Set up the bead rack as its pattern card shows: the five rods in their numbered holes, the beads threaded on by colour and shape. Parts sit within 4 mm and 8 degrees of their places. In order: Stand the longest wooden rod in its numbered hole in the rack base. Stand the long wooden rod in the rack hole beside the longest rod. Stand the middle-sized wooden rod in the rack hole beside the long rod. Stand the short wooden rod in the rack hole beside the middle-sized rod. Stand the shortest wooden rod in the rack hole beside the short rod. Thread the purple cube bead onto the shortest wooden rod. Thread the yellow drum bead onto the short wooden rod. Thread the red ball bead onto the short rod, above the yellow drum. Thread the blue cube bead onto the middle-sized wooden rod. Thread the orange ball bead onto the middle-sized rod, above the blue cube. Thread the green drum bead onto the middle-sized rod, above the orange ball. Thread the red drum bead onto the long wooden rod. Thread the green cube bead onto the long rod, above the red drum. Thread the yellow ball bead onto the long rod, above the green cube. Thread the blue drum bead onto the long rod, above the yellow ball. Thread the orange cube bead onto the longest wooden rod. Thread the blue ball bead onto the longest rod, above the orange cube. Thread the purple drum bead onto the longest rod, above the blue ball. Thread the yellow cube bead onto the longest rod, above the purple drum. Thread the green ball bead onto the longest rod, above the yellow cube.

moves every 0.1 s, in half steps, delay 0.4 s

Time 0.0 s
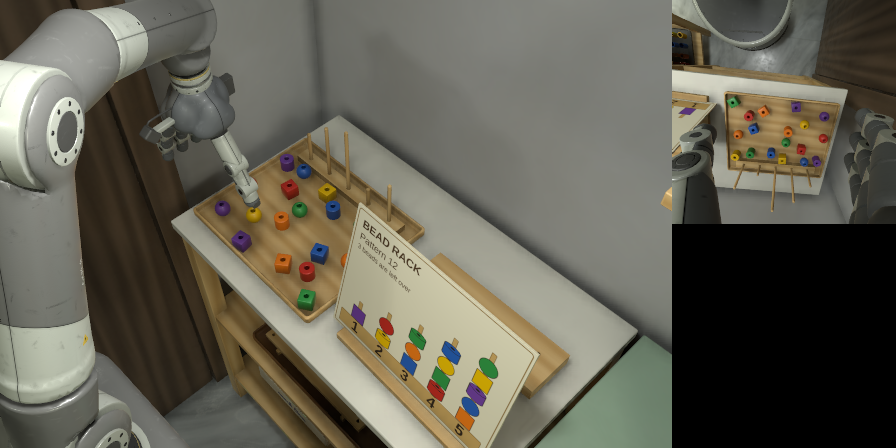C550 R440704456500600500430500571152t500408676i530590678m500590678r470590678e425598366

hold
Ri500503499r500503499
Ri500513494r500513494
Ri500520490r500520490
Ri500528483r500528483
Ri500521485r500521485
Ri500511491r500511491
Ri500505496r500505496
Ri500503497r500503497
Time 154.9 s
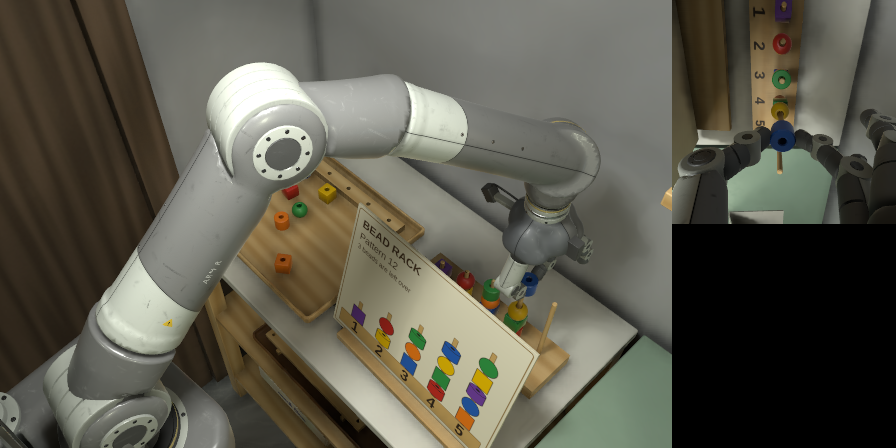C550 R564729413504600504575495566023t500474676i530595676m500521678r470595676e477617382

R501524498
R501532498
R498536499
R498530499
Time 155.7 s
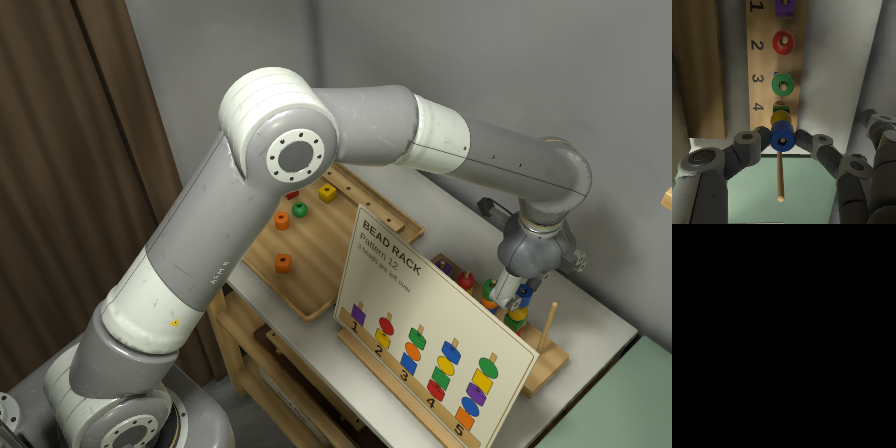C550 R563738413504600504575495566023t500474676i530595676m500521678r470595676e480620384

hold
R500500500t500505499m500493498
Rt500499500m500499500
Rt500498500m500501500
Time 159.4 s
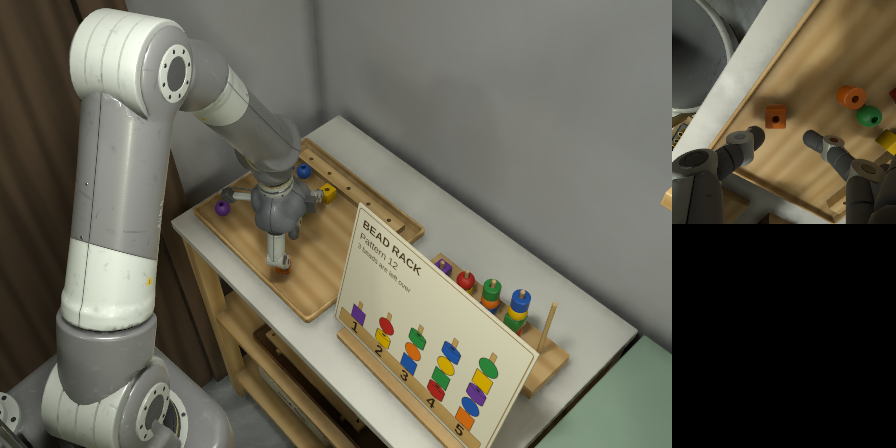C550 R463760457502600505521494598044t500465676i530624657m500533678r470622660e441610400

hold
R500516500t500505500m500496501r500503497
R500530500
R502532501t500505500m500496500
R502522501t500505500m500494500
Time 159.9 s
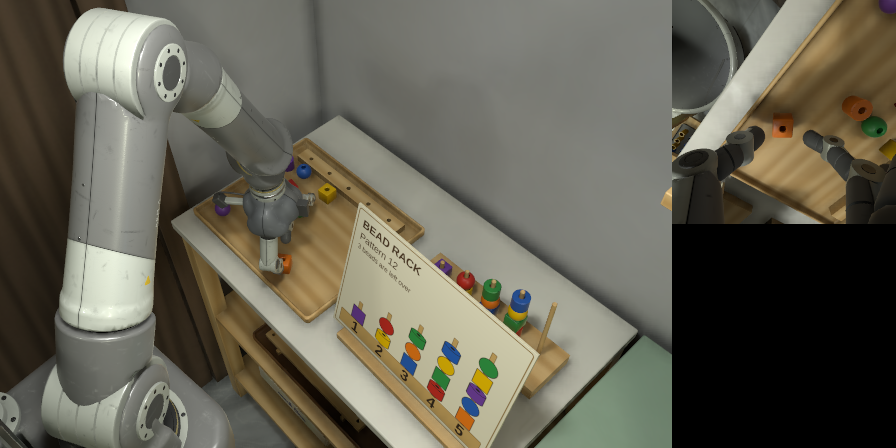C550 R462760456501600505520495598044t500465676i530624657m500533678r470622660e441610400

R500512500t500505500m500494500
R500506500t500505500m500495500
Rt500505500m500495500
Rt500505500m500495500
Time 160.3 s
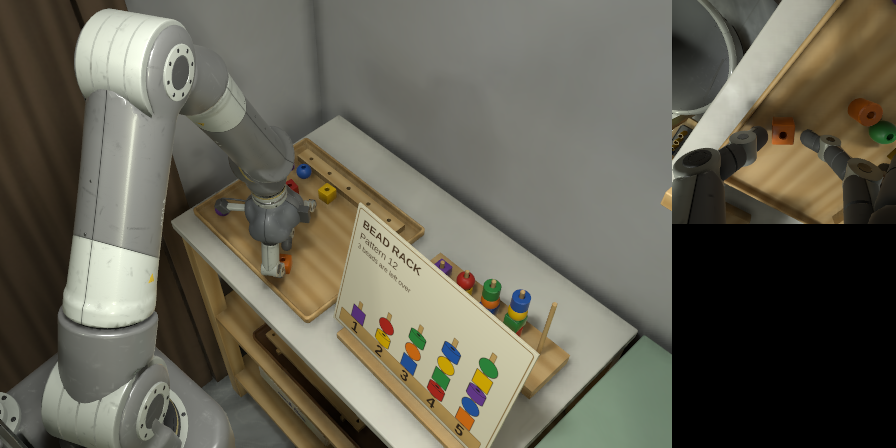C550 R462766456501600505520495598036t500470676i530624657m500529678r470621660e443613404

R500496500t500502499m500497499
R500492500t500505498i500497503m500492497r500501499e491496495
R500482500t500508497i500493506m500486495r500497502e488490490
R504472501500502500500t500509497m500485495r500493505
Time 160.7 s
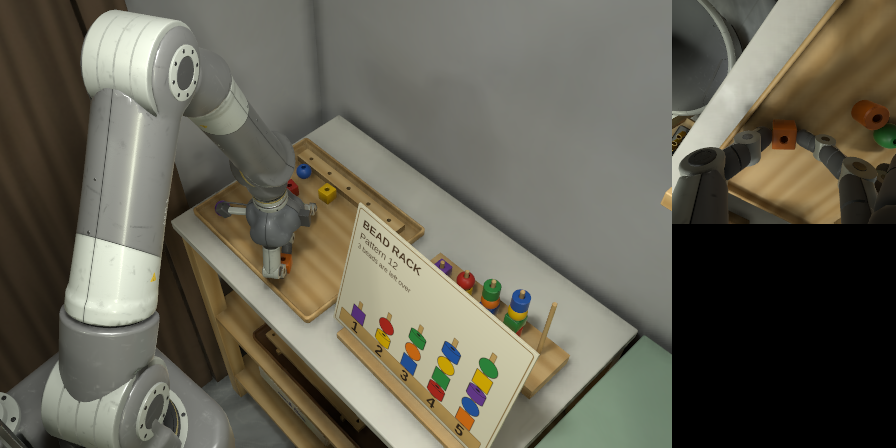C550 R462767456501600505520495598025t500475676i530624657m500524679r470621660e443614405

R532470509500504500500t500510497i500492506m500485495r500493505
R563472519500508500500i500492506r500496503
R586472525500510500500i500492506r500499500
R597468524500510500500i500492505r500501499
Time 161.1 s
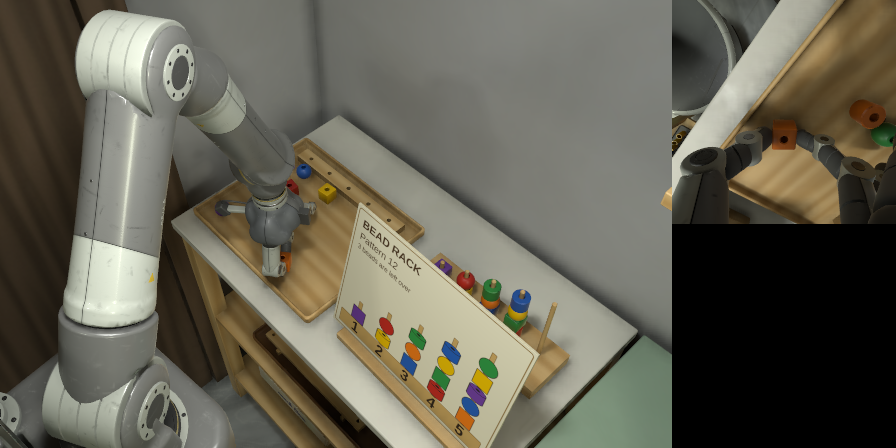C550 R462764456501600505520495598023t500476676i530620661m500522678r470616664e441612402

R608464520500512500500i500492505
R615464516500514500500i500492505r500503498
R617464510500516500500i500492504
R617462504500516500500
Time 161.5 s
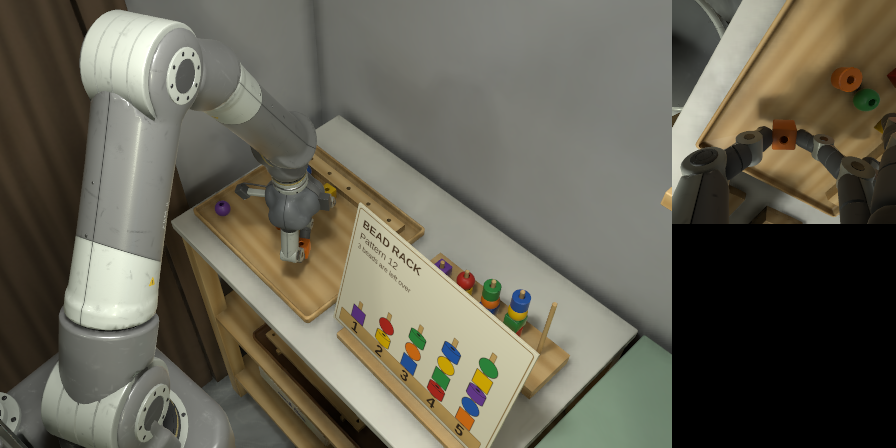C550 R476758460502600505526495596023t500476676i530611668m500522678r470606672e447612401

R617462494500516500500
R615462484501516498500i500496502
R614464473501516498500
R610462462500516500500
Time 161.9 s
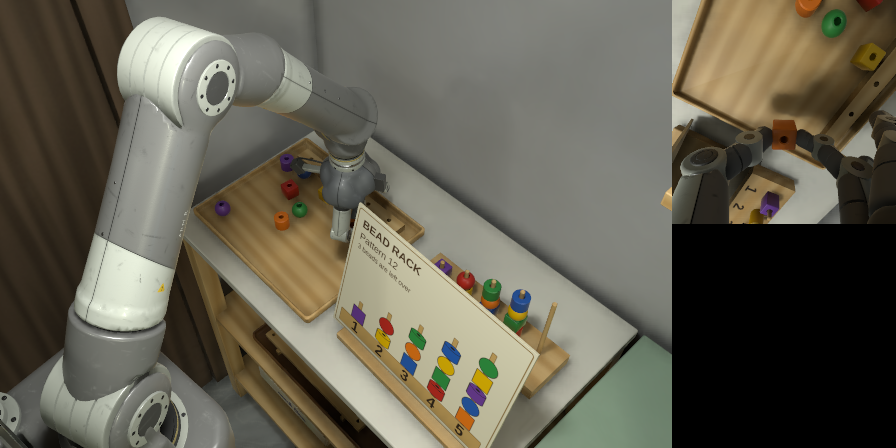C550 R502750463502600504536495593023t500476676i530600674m500522678r470604673e457616401

R606464451500518500500
R601462442501518498500
R592462431501516498500
R586462423500516500500
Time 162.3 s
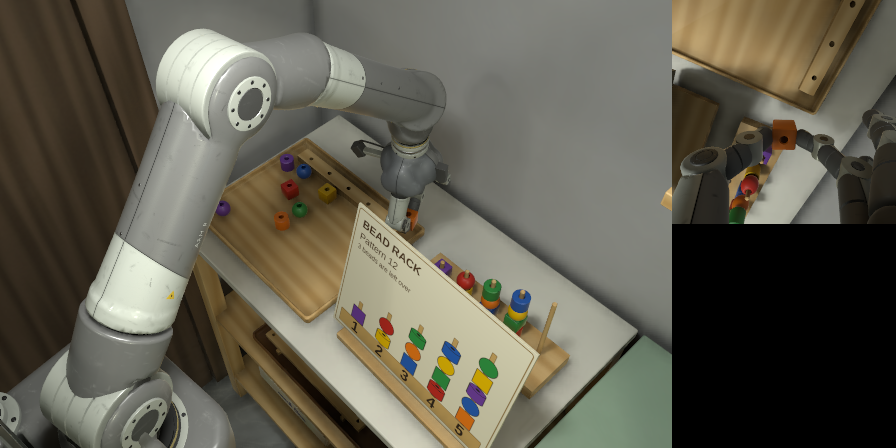C550 R527741459502600504547495588023t500476676i530596676m500522678r470604673e466619399

R581464416500516500500
R573464410500516500500
R565462403500516500500
R559462398498514499500
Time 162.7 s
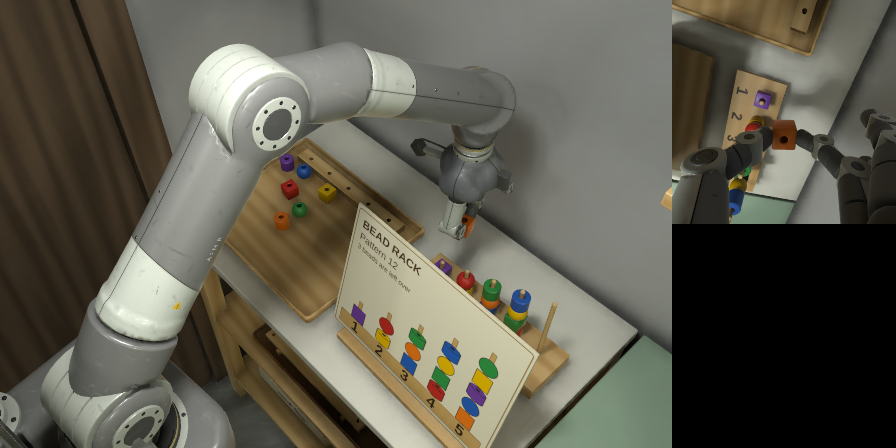C550 R549733445503600504558495581023t500476676i530595676m500522678r470604673e474620392

R555462394498514499500
R548464396500514500500
R535476412500510500500
R524488434500508500500
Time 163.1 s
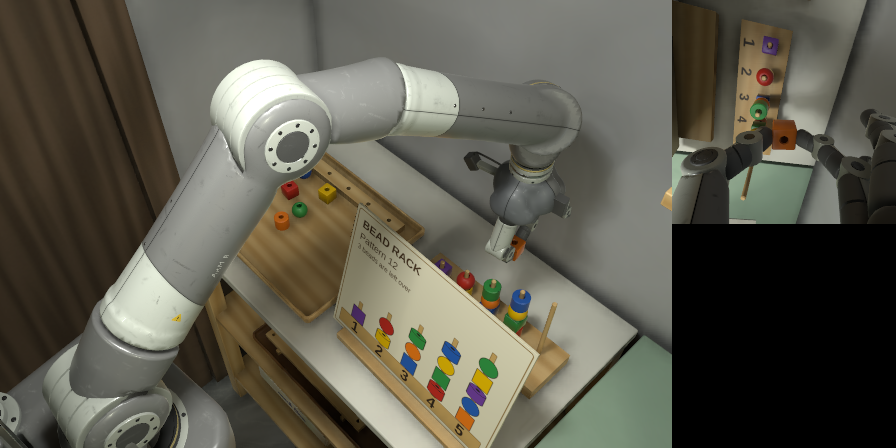C550 R564725424503600504568495573023t500476676i530595676m500522678r470604673e479619384

R515496460
R507502480
R502506491
R503506497
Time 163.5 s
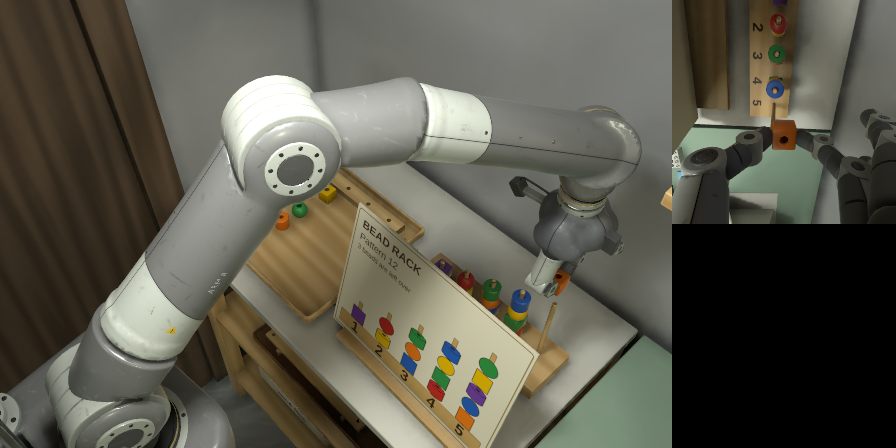C550 R574718404504600504574495567023t500476676i530595676m500522678r470604673e481617376

R501504498498502499500
hold
hold
hold
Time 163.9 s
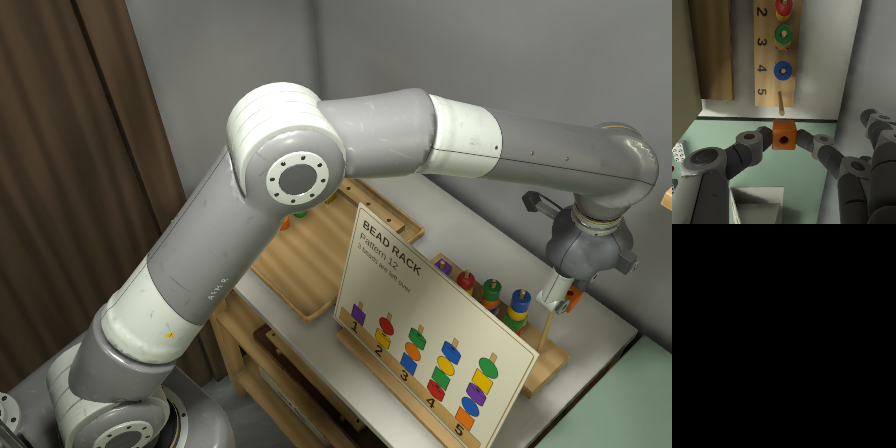C550 R575719399504600504575495566023t500476676i530595676m500522678r470604673e482618375

hold
R489506509
R483510517
R484510516
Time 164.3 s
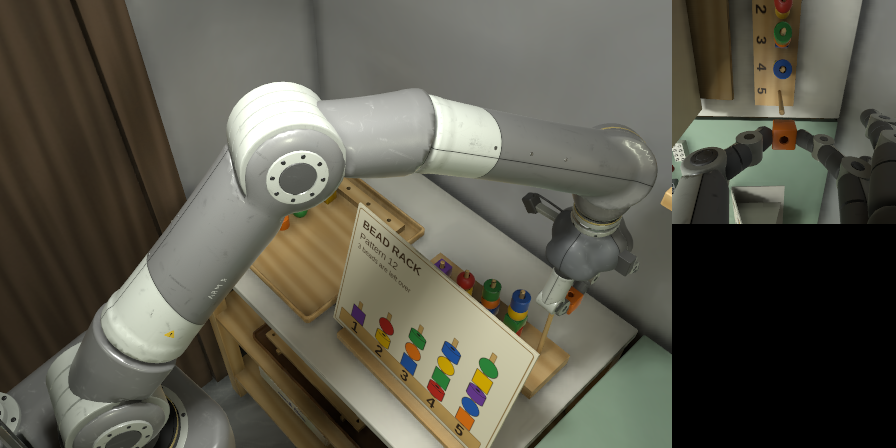C550 R576719399504600503575495565023t500476676i530595676m500522678r470604673e482618376

R491510508
R496512502e501504508
R500512503e504506508
R502512501e505506504
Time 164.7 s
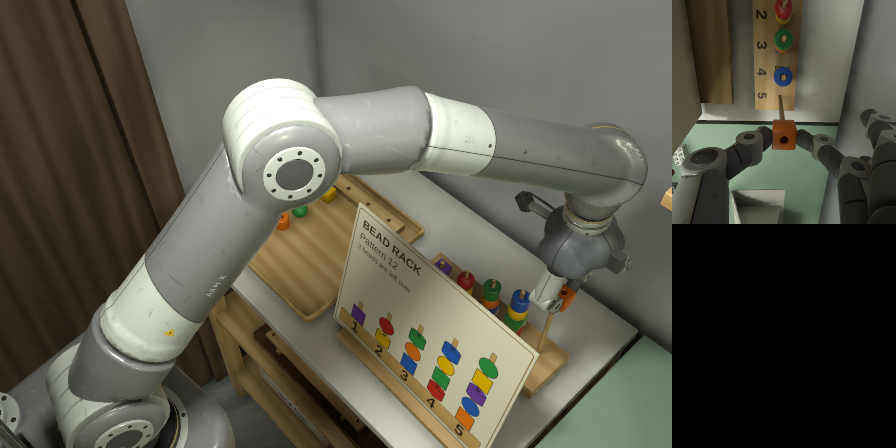C550 R573721402504600503575495565023t500476676i530595676m500522678r470605673e480617377

R500514500e506504502
R498524499e507506504
R498534499e509510505
R498550499
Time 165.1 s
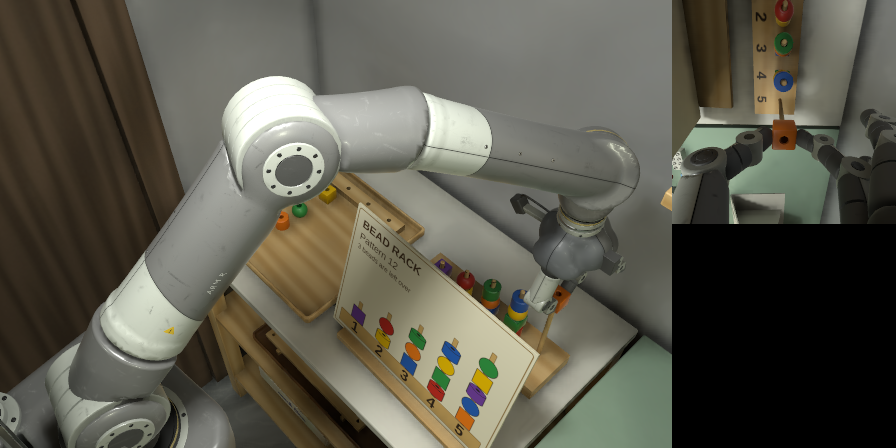C550 R573723402504600503575495565023t500476676i530595676m500522678r470605673e481618378

R498560499
R500566500
R500568500
R500568500
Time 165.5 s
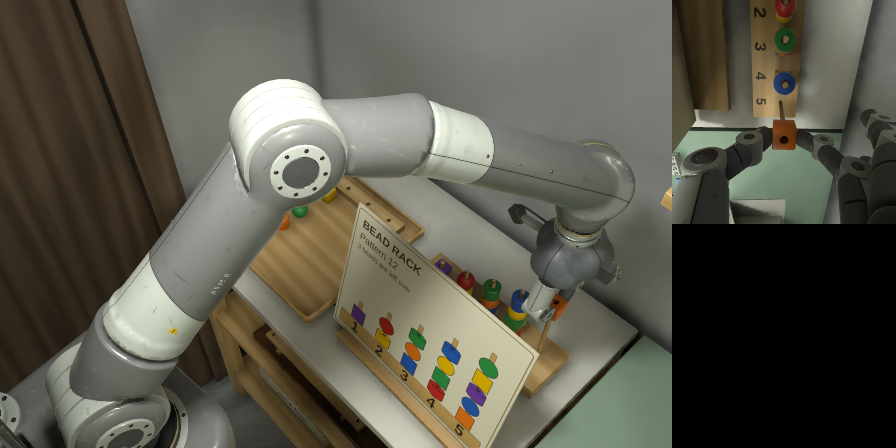C550 R572731402504600503575495565023t500476676i530595676m500522678r470605672e483620379

R499564502
R499550502
R500532500
R500516497
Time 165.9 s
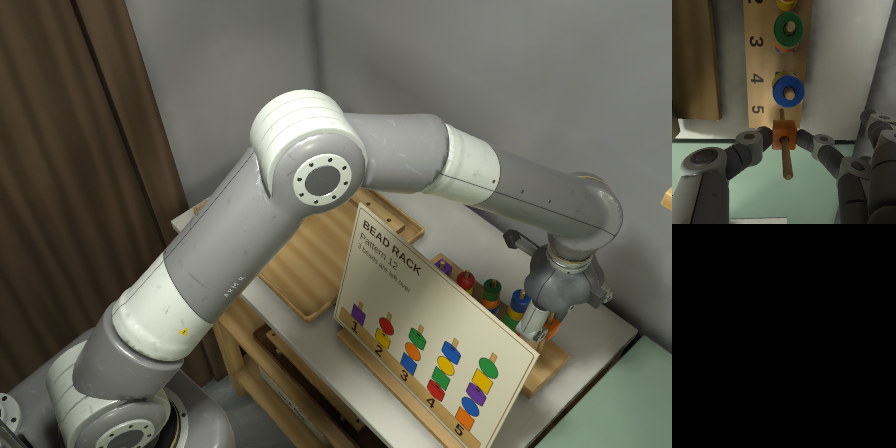C550 R572746402504600503575495565023t500476676i530595676m500522678r470605672e488626381

R498506499
R500502500
hold
hold
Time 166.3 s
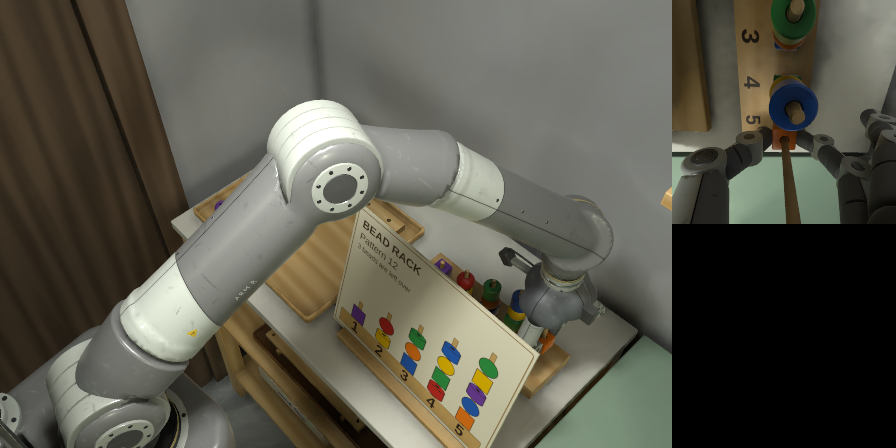C550 R572754402504600503575495565023t500476676i530595676m500522678r470605672e490629382

hold
Rt500505499m500492498r500502499
R500502500t500499500m500499500r500501500
Rt500498500m500501500
R500500500t500497500m500503500
R500494500t500497500m500504500
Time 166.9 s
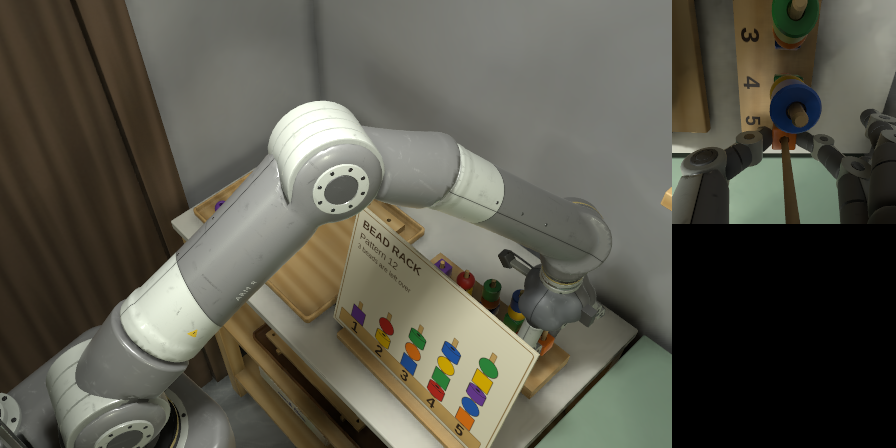C550 R572755402504600503575495565023t500476676i530595676m500522678r470605672e490629382

R500486500t500493500i500508496m500508500r500506496
R498470499t500490500i500517491m500510500r500512491
R498448499i500520487r500510493
R500424500i500518487r500513490
